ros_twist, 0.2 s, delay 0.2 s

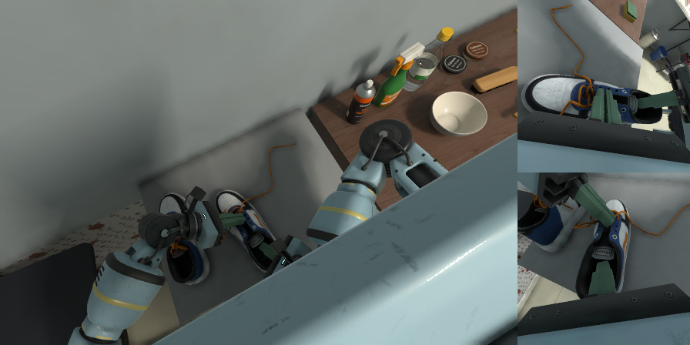R 362 -8 89, 65 25 -72, 35 -93 0, 0. L 464 4 94, -26 -69 -67, -94 2 35, 2. Base. Camera 307 -37 744, 33 -11 -94, -59 -80 -11

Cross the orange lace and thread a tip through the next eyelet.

right_twist: {linear: {x: 0.000, y: 0.000, z: 0.000}, angular: {x: 0.00, y: 0.00, z: 0.00}}
right_gripper: {position: 0.000}
left_twist: {linear: {x: -0.008, y: 0.001, z: -0.001}, angular: {x: 0.00, y: 0.00, z: 0.00}}
left_gripper: {position: 0.000}
cmd_vel: {linear: {x: 0.000, y: 0.000}, angular: {z: 0.00}}
